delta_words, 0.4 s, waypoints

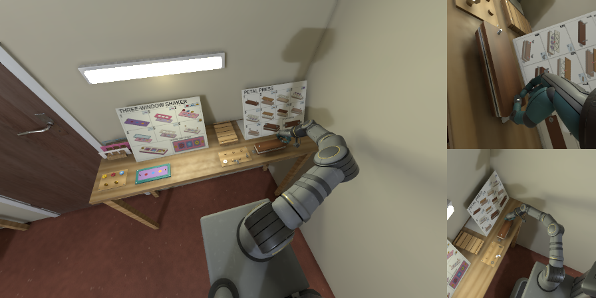R 355 680 593, 17 98 12, -71 4 71, 8, tips 15 24 91, 16 52 92, 5 37 54. Base. Camera 1543, 0 79 62, 100 0 0

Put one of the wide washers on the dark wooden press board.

R down 3 away 1 close 8t500502499i500498499m500500500 B500500500
